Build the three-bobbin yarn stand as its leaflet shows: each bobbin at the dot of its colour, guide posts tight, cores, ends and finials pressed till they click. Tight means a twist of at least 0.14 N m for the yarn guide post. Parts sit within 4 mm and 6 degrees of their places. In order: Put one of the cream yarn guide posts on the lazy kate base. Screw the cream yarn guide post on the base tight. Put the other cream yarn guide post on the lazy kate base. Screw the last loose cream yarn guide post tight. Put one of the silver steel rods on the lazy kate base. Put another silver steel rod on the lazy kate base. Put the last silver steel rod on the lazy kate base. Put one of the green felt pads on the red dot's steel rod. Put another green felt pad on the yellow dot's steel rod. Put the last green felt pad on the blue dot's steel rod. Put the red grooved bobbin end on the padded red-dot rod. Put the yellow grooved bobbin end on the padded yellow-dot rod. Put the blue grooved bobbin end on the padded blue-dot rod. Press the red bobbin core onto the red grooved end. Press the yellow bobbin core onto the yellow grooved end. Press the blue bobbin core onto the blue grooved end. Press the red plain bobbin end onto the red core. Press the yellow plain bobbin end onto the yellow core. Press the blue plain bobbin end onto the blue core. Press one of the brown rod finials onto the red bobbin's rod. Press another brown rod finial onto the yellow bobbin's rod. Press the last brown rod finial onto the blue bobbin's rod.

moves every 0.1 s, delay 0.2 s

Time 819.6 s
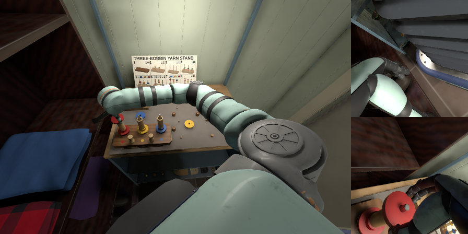C552 R432615339500600500443500582049t513507605i520569606m505567605e518574337 L442744197504596472513472405081t513510603i518411604m503410605e445625171 E464548

R500500500500491500500t500519498m500495500
R500500500500481500500
R500500500500469500500
R500500500500459500500
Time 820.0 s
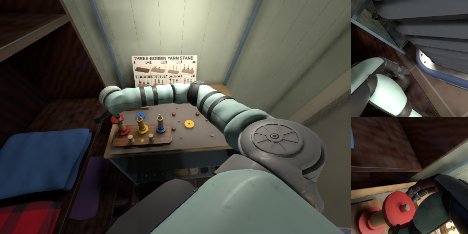C552 R432615339501600500428501569049t512507605i520570606m505568605e521574337 L442744197504596472513472405081t513510603i518411604m503410605e445625171 E464548

R499500500500454501500
R499500500499452501500
R499500500499451500500
R498500500500451501500
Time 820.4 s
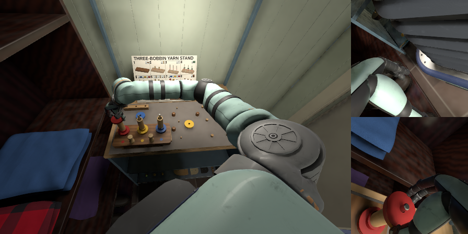C552 R431615339501600500401501515049t512507605i520570606m505568605e527573339 L442744197504596472513472405081t513510603i518411604m503410605e445625171 E464548

R498500499500454501500
R499499499499460501500
R500499499499476501500
R500500499500492500500
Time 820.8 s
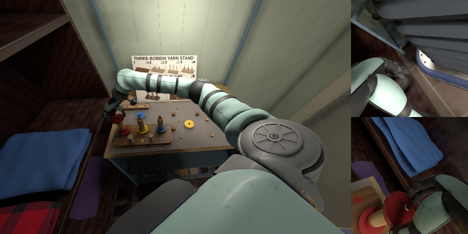C552 R430615339499600500416499446049t512507605i520570606m505568605e519573337 L442744197504596472513472405081t513510603i518411604m503410605e445624171 E464548

hold
hold
R501498499
hold
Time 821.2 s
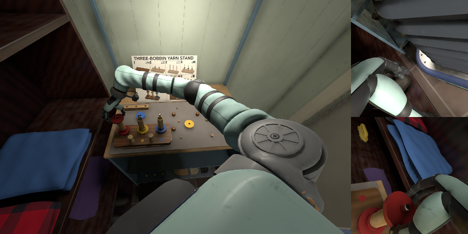C552 R430615339500600500418500443049t512507605i520570606m505568605e518573337 L442744197504596472513472405081t513510603i518411604m503410605e445624171 E464548

hold
hold
R501500499500499500500t502517499
R501500499500498500500t501508500i499495500m500498500
R501500499500498500500t500499500i500501500m500501500
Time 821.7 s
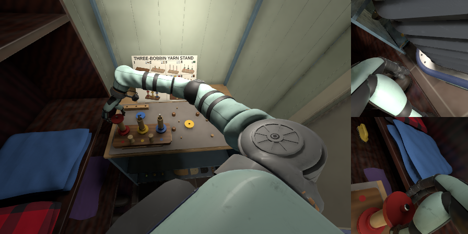C552 R430615339500600500418500443049t512507605i520570606m505568605e518573336 L442744197504596472513472405081t513510603i518411604m503410605e445624170 E464548

hold
R501498500t500499500i500502500m500502500
R501495500t500498500i500502500m500502500
R500493499500502500500t500496500i500504500m500504500
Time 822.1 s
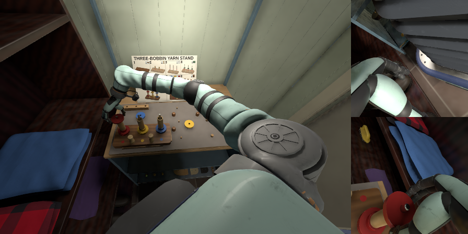C552 R430615339500600500419500441053t512505605i520572606m505569606e517573336 L442744197504596472513472405081t513510603i518411604m503410605e445624170 E464548

R501492499t501494500i500506500m500509500
R503491497t501496500
R504492495
R503495496
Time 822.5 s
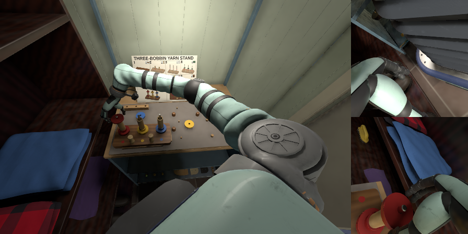C552 R430613339500600500418500443063t512501605i520577606m505576606e518571337 L442744197504596472513472405081t513510603i518411604m503410605e445624170 E464548

hold
hold
R501499500t500502500i500499500m500498500
Rt500508500i500493500m500492500
R501500499t500512500i500489500m500488500
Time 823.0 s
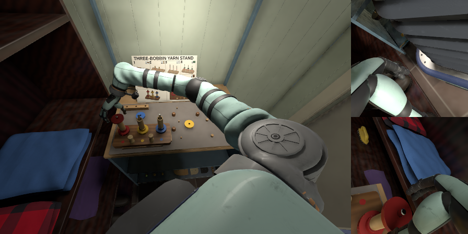C552 R431611338500600500418500443066t512500605i520578606m505579606e519571337 L442744197504596472513472405081t513510603i518411604m503410605e445624170 E464548

Rt500511500i500490500m500488500
R501500499t500511500i500490500m500489500
R501501499t500508500i500495500m500494500
R500502499t500503500i500495500m500496500
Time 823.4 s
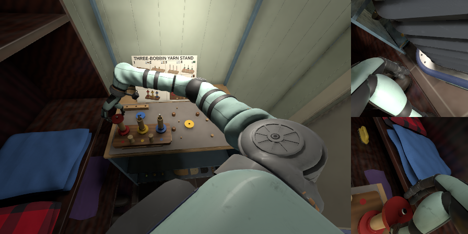C552 R431612338500600500418500443038t513514605i520565606m505563606e519572337 L442744197504596472513472405081t513510603i518411604m503410605e445624170 E464548

R500503500t500503500
R501505500t501508499i499494499m500495499
R501507500t501518496i499489498m500491497
R501508500t501522494i499488497m500490497
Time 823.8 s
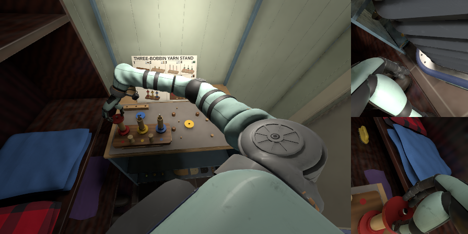C552 R431613338500600500418500443031t513517605i520560605m505560605e519572338 L442744198504596472513472405081t513510603i518411604m503410605e445625171 E464548

R501509501t501515496i499493498m500495498
R501509501t500504500i500499500m500501501
R501508500t499497502i500499501m500499502
R500508500t499494503i500500501m500500502
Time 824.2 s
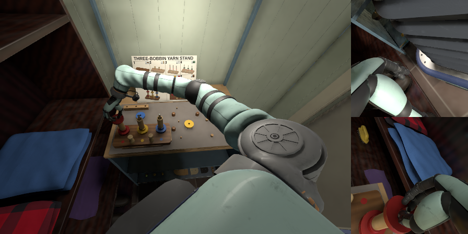C552 R431614338499600500418499443010t514531601i519554604m505553603e519573338 L442744198504596472513472405081t513510603i518411604m503410605e445625171 E464548

R500509501t499493503
Rt499492502i500502501m500502501
Rt499492502i501503501m500503501
Rt499492502
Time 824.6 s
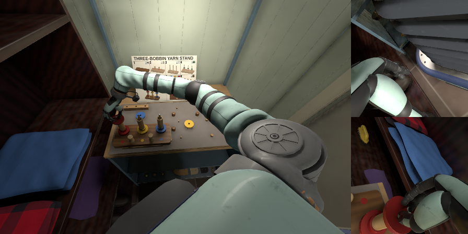C552 R430614338499600500418499443009t514530602i519552604m505552604e518573337 L442744198504596472513472405081t513510603i518411604m503410605e445625171 E464548

Rt499492502i501504501m500503501
R502504501501501500500t499492502
R507492502501502499500t499487502i501510502m501509502
R514480504500505499500t499477503i501520503m501518503
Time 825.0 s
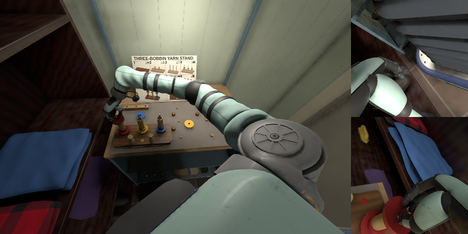C552 R431614338499600500418500443012t514528603i519552604m505553604e519573338 L442744198504596472513472405081t513510603i518411604m503410605e445625171 E464548

R528479508500511500500t499476501i500524501m500522501
R542487511500515500500t500481500i500519500m500519500
R549494511500517500500i499510499m500511499
R550498512499518500500t500496499i500504499m500505499
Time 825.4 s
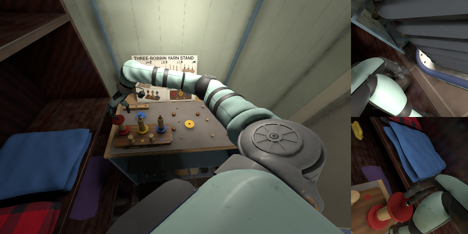C552 R445608342500600501409501460065t513500605i520579606m506578606e534569341 L443744197504596472513472405081t513510603i518411604m503410605e445624170 E464548

R548500512499518500500
R547502512499518499500
R547505512499519499500
R547509512500518500500
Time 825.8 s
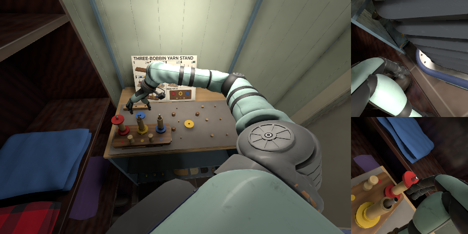C552 R464608347500600500401500484070t513498604i520581605m506580605e558567340 L442744197504596472513472405081t513510603i518411604m503410605e445624170 E464548

R547515512500517500500
R547520512500517499500
R545522511500517499500
R544522511500518500500
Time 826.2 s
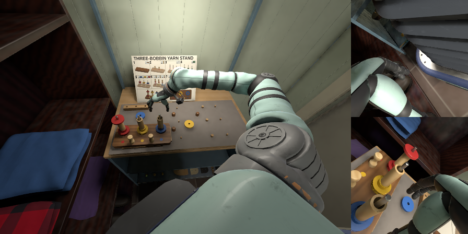C552 R485615352500600500401500511070t513498604i520581605m506580605e578563332 L442744197504596472513472405081t513510603i518411604m503410605e445624171 E464548

R545522512500518500500
R545522512500517499500
R544522511500517499500
R543521511500517499500
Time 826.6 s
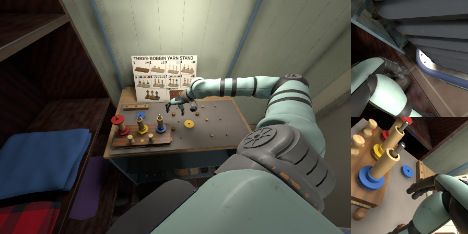C552 R507627358500600500409500541070t513498604i520581605m505580605e590558324 L442744197504596472513472405081t513510603i518411604m503410605e445624171 E464548

R539519510500515500500
R533516509500513500500
R527513507500511499500
R521510505501508499500
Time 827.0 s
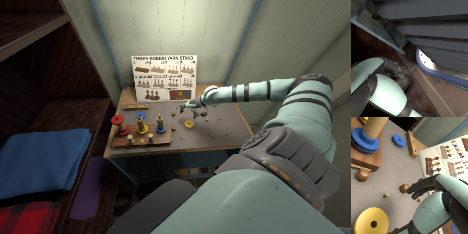C552 R522635362500600499419500558070t513498604i520581605m506580605e596554318 L442744197504596472513472405081t513510603i518411604m503410605e445624171 E464548

R511505503501504500500
hold
R500498499500500499500
R499498499
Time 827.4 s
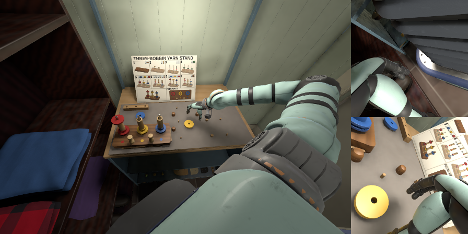C552 R528638364500600500423500564070t513498604i520581605m506580605e598554317 L442744197504596472513472405081t513510603i518411604m503410605e445624171 E464548

hold
R498499498
R491503490
R484508481
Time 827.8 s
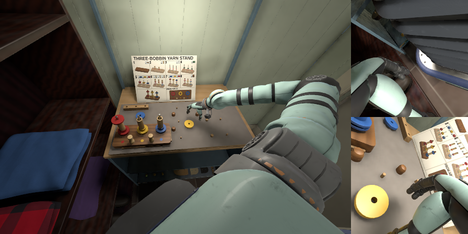C552 R528638364501600500423500564070t513498604i520581605m506580605e598554317 L442744197504596472513472405081t513510603i518411604m503410605e445624171 E464548

R483512481500501501500
R487515485
R493516491
R497514497
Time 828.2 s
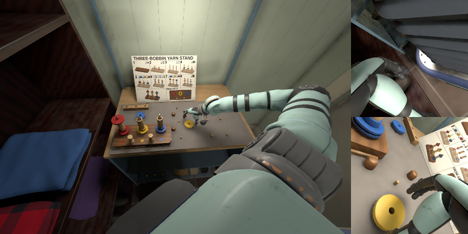C552 R522645356500600500424500565070t513498604i520581605m506580605e598564315 L442744197504596472513472405081t513510603i518411604m503410605e445624171 E464548

R499507500
hold
hold
Rt500504500i500497500m500497500
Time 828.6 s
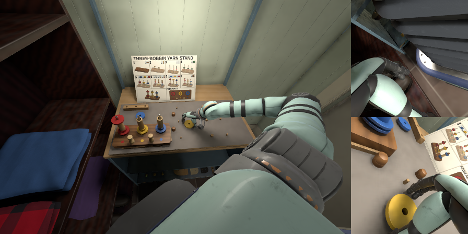C552 R521648356500600500424500565068t513499604i520580605m505580605e598568315 L442744197504596472513472405081t513510603i518411604m503410605e445625171 E464548

Rt500506500i500495500m500495500
Rt500506500i500495500m500495500
Rt500506500i500495500m500495500
Rt500506500i500495500m500495500
Rt500505500i500495500m500495500
Rt500501500i500495500m500495500
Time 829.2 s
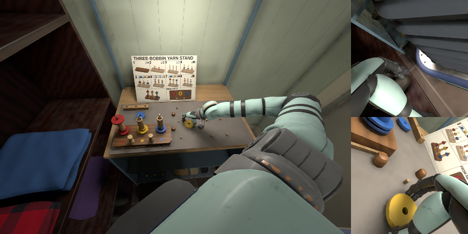C552 R521648356500600500424500565055t513506604i520574605m505574605e598568315 L442744197504596472513472405081t513510603i518411604m503410605e445624171 E464548

Rt500504500i500499500m500499500
Rt500512500i499496500m500496500
Rt501520498i499493500m500493499
Rt501521497i499491499m500491498
Rt501520497i499490499m500489498
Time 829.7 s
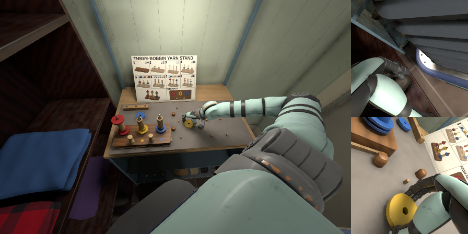C552 R521648356500600500424500565052t513508604i520572605m505572605e598568315 L442744197504596472513472405081t513510603i518411604m503410605e445625171 E464548

Ri499489499
Rt501520497
hold
hold
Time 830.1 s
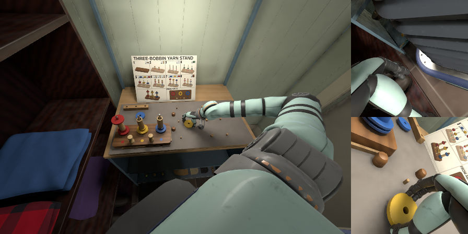C552 R521648356500600500424500565050t513509604i520571605m505572605e598568315 L442744197504596472513472405081t513510603i518411604m503410605e445624171 E464548

R500495499
R499490499
R494482502500501500500
R487475507500503500500
R475473513500506500500
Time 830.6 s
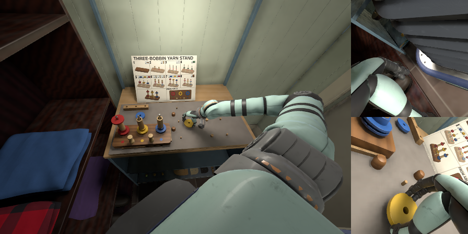C552 R520644356500600500424500565050t513509604i520571605m505572605e597565316 L442744197504596472513472405081t513510603i518411604m503410605e445624171 E464548

R464472517500509500500
R459470514500510500500
R458468509500510500500
R458466503500511500500
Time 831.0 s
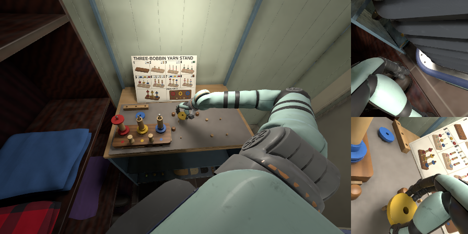C552 R506632363500600500433500574050t513509604i520571605m505572605e590569322 L442744197504596472513472405081t513510603i518411604m503410605e445624171 E464548

R459464497500511500500
R460464490501510500500
R461466484501510499500
R463468480500511499500
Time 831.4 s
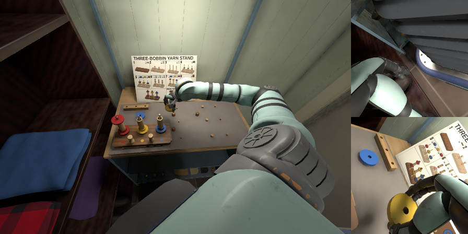C552 R486615361500600500448500585050t513509604i520571605m505572605e575573331 L442744197504596472513472405081t513510603i518411604m503410605e445624171 E464548

R464472476500510500500
R468480474500509500500
R474488473500508500500
R480493475501506500500
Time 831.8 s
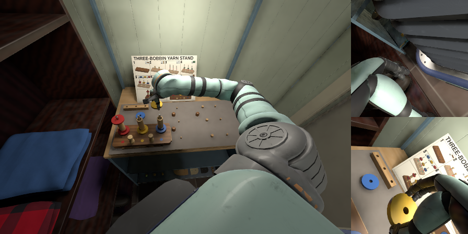C552 R471605351500600500461500592050t513509604i520571605m505572605e556573338 L442744197504596472513472405081t513510603i518411604m503410605e445624171 E464548

R486496480500504500500
R493497489
hold
R501499499500500500500
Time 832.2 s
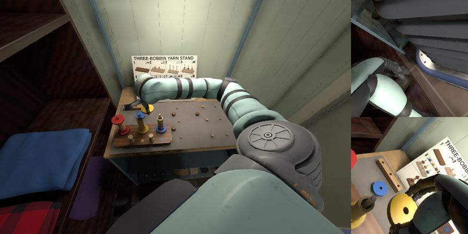C552 R466604344500600500466500594050t513509604i520571605m505572605e546572340 L442744197504596472513472405081t513510603i518411604m503410605e445625171 E464548

hold
R499499498
R491499494
R482499491
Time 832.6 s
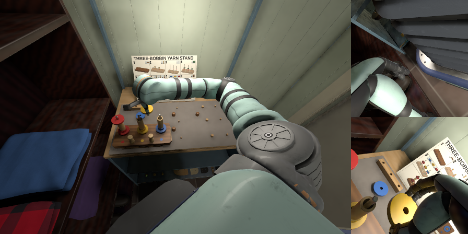C552 R465604344500600500466500594050t513509604i520571605m505572605e545572340 L442744197504596472513472405081t513510603i518411604m503410605e445624171 E464548

R480499490
R482501490
R488502493
R494503496
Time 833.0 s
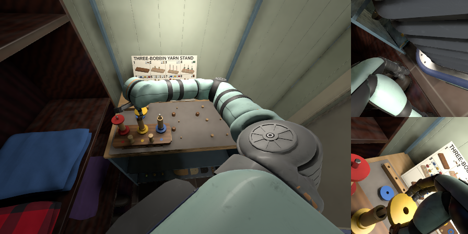C552 R457605340500600500466500594050t513509604i520571605m505572605e536573340 L442744197504596472513472405081t513510603i518411604m503410605e445624171 E464548

R498503498
R501504499
R501506500
R501507499
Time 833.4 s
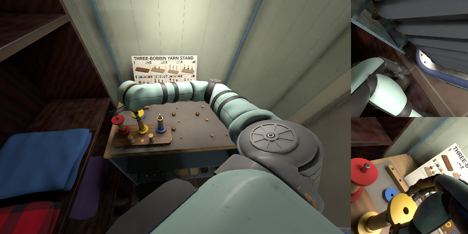C552 R456608340500600500466500594050t513509604i520571605m505572605e534574339 L442744197504596472513472405081t513510603i518411604m503410605e445624171 E464548

R501504499
hold
hold
hold
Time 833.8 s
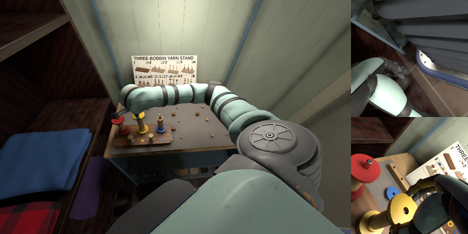C552 R456610340500600500466500594050t513509604i520571605m505572605e535576339 L442744197504596472513472405081t513510603i518411604m503410605e445624171 E464548

R501501499
R500505499
R500506499
R501506499
R500505499
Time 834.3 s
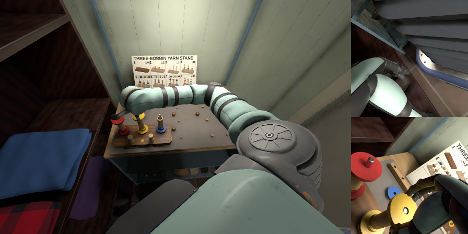C552 R456612340500600500466500594050t513509604i520571605m505572605e535577338 L442744197504596472513472405081t513510603i518411604m503410605e445624171 E464548

R500503499
R501502499
R501501499
R500500499
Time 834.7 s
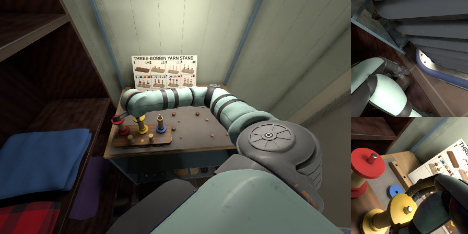C552 R456615340500600500466500594050t513509604i520571605m505572605e535579338 L442744197504596472513472405081t513510603i518411604m503410605e445624171 E464548

R500500499
hold
hold
hold
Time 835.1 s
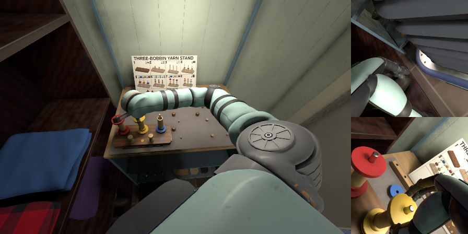C552 R455615340500600500466500594050t513509604i520571605m505572605e535579338 L442744197504596472513472405081t513510603i518411604m503410605e445624171 E464548

R501498499500492500500
R501498499500481500500
R502498500500469500500
R502499500500460500500
R502499499500454501500
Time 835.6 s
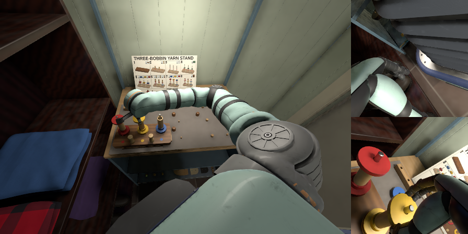C552 R456615339501600500441501581050t513509604i520571605m505572605e542579338 L442744197504596472513472405081t513510603i518411604m503410605e445625171 E464548

R502499500499452501500
R502499501499451500500
R502499501500452501500
R501499501499455501500
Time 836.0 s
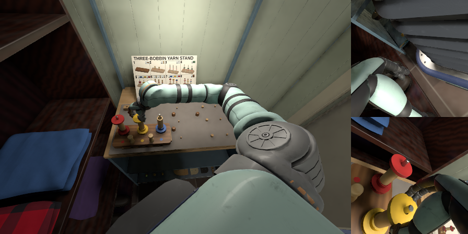C552 R456615339501600500405501531050t513509604i520571605m505572605e551575339 L442744197504596472513472405081t513510603i518411604m503410605e445625171 E464548

R500499501499460501500
R500499500499476501500
hold
R500498499500499500500
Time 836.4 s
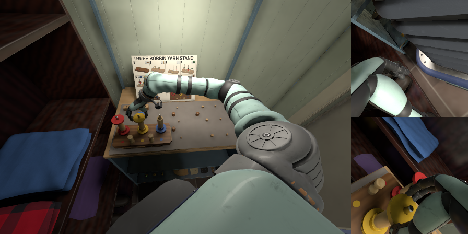C552 R456615340500600500405500469050t513509604i520571605m505572605e549574339 L442744197504596472513472405081t513510603i518411604m503410605e445624171 E464548

hold
Rt501515498i499493500m500492499
R500499499500499500500t500505500i500498500m500497500
R500499499500498500500t500499500i500501500m500501500
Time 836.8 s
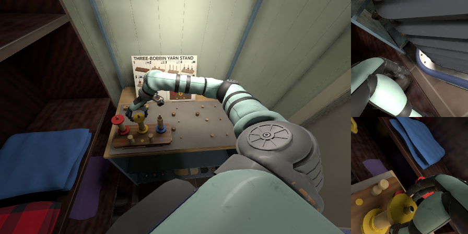C552 R456615340500600500406500466050t513509604i520571605m505572605e549574339 L442744197504596472513472405081t513510603i518411604m503410605e445624171 E464548

Rt500499500i500501500
R501498499500499499500t500499500i500502500m500502500
R501497499t500498500i500503500m500503500
R500495499500501500500t500494500i500505500m500506500
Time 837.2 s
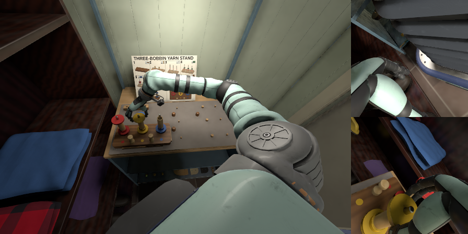C552 R456615340500600500407500464054t513507604i521573605m505574605e549574339 L442744197504596472513472405081t513510603i518411604m503410605e445624171 E464548

R500493499t500493500i500505500m500506500
R500492499500502500500t500495500m500503500
R499492499
R499492499m500499500
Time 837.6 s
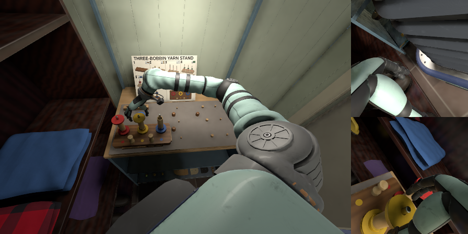C552 R456613340500600500406500466066t513500605i521578605m505580605e549572340 L442744197504596472513472405081t513510603i518411604m503410605e445624171 E464548

R499495500i499500500
hold
R500498499
hold
